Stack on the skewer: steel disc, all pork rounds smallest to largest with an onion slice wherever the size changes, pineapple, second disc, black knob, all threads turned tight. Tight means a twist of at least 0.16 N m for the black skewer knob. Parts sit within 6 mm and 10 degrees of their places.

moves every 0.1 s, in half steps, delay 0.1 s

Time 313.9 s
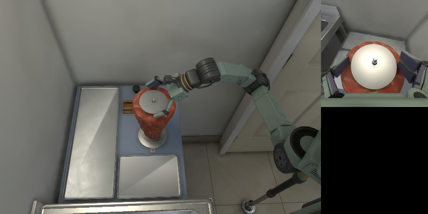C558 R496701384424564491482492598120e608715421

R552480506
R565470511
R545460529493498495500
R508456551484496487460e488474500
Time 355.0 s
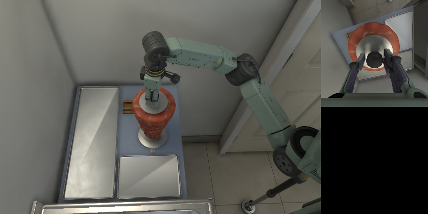C558 R496694384500600500491500400049e575673401

R500498500500486500500
R500500500
R500500500500500500486
hold
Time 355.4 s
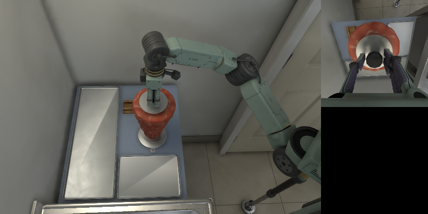C558 R496694384500600500498500400049e575673401

hold
hold
hold
hold
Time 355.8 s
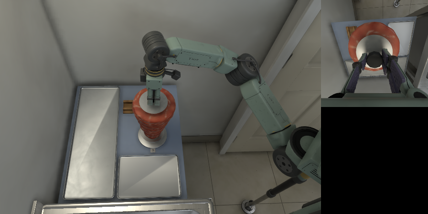C558 R496694384500600500498500400038e575673401

R500502500500518500496
R500502500500558500500
R500502500500590500500
R500502500500604500500
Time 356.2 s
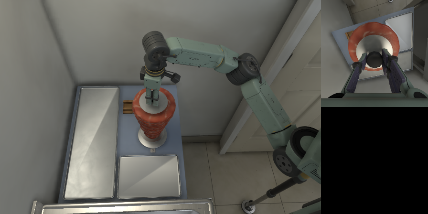C558 R496694384500600500459500409038e576671401

R500502500500602500500
R500502500500606500500
R500502500500606500500
R500502500500604500500
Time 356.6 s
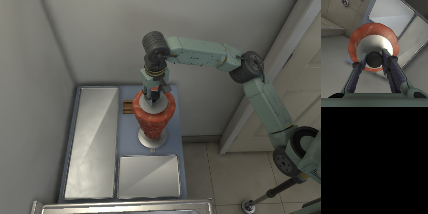C558 R496694384500600500407500464037e578668400

R500502500500606500500
R500502500500604500500
R500502500500604500500
R500502500500606500500
